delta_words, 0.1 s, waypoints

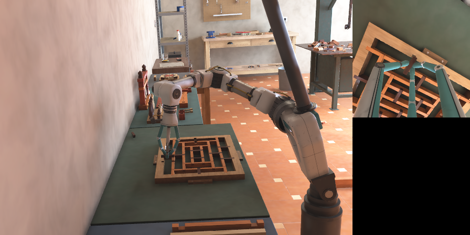R -80 655 1551, -12 99 -5, 1 5 100, 6, tips 0 -12 199, 3 7 198, -5 7 198. Base. Camera 710, -2 29 96, 100 6 0

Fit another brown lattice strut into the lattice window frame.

R left 2 down 2 ccw 2 tipleft 4 open 16t500524490i478482488m522483487 B500500500
